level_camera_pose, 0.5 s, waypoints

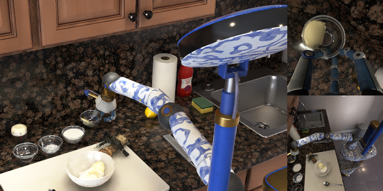R -148 1061 1781, -19 89 41, 76 -13 63, 21, tips 0 -21 147, 13 10 146, -16 8 147. Camera 1100, 1 47 88, 100 -3 0
R463765695481589541576487563021t500500500i500500500m500500500

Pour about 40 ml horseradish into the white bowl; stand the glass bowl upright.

R464765695481589541576487563035t500496500i508502501m494504500
